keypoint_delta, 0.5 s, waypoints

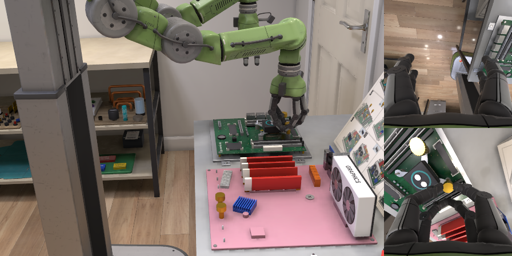R 244 523 1174, -1 100 0, 84 0 -54, 15, tips 19 -15 145, 18 16 145, -18 4 146, -18 -5 146. L 174 420 1535, 0 100 0, 6 0 -100, 126, tips 18 74 147, 18 -74 147, -18 -74 147, -18 74 147. Base. Camera 588, -2 41 91, 100 4 0

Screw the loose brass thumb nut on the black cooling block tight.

R491500509530500507477500504t500528484i500460475m500459467r500541468 L500500500500500499500500499 B500500500
